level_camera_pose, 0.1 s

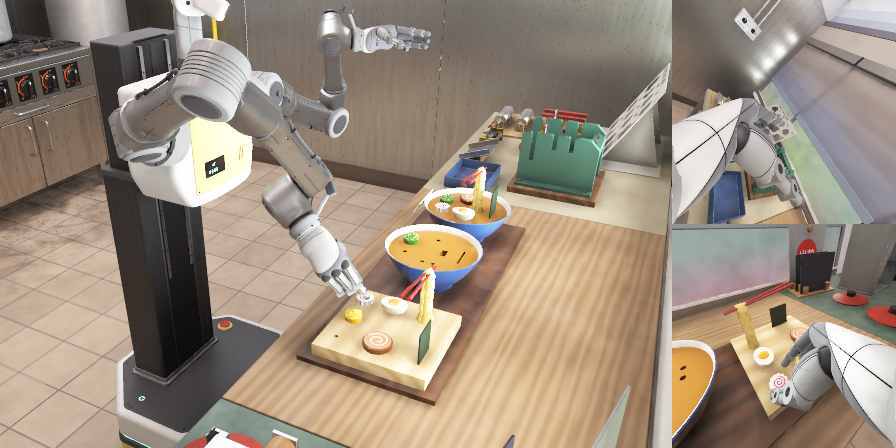R 52 688 1071, 59 80 14, 20 2 -98, 23, tips 14 23 134, 17 78 136, 7 47 80, -11 44 71. L 218 345 1772, 83 10 -55, -56 2 -83, 104, tips 9 10 133, 25 -112 135, 6 -113 135, -11 -113 131. Base. Camera 762, 0 46 89, 100 0 0
R513672518559580514520502402023t500500500i500500500m500500500r500500500 L555586693583510445444502417104t500500500i500500500m500500500r500500500 B500500500

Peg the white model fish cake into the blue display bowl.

R513672517559580514520502402022r500500499 L555586693583510445444503417104
